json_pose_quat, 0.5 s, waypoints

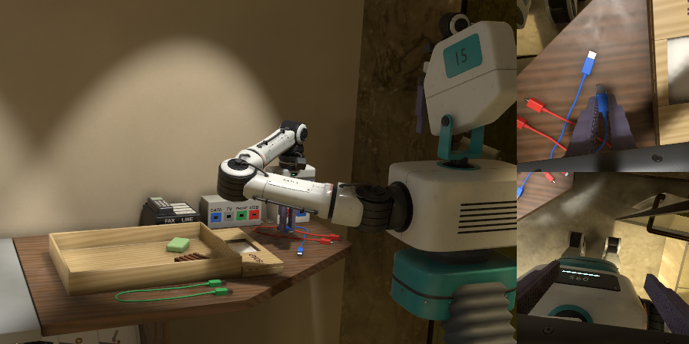R 215 -50 359, 0 0 -100, 0 -100 0, 128. L 402 288 62, 1 0 -100, -5 100 0, 15. Base. Camera -1368 1054 642, 91 -35 -22, -35 -94 4
{"right": {"position": [0.215, -0.050, 0.359], "rotation": [0.000, -1.000, 0.001, 0.000], "gripper": 0.128}, "left": {"position": [0.402, 0.288, 0.062], "rotation": [0.006, -0.025, 1.000, 0.001], "gripper": 0.015}, "base": [0.000, 0.000, 0.000]}

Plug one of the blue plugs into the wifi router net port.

{"left": {"position": [0.441, 0.250, 0.065], "rotation": [0.007, -0.423, 0.906, 0.003], "gripper": 0.000}}
